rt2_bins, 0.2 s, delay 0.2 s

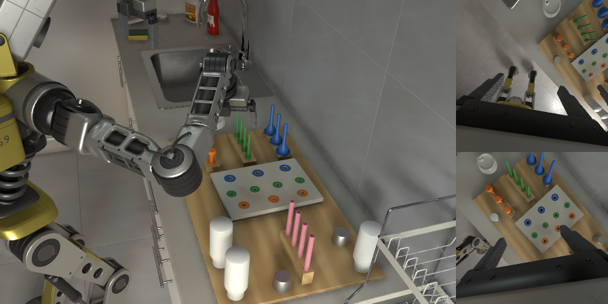R 401 -393 261, 37 8 -93, 46 -88 10, 110. L 400 -50 396, 0 0 -100, 0 -100 0, 110. Base. Camera -454 -1072 949, 63 51 -58, 64 -77 2

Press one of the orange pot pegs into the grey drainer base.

0 139 143 126 136 123 109 0 128 128 128 128 128 128 0 128 128 128
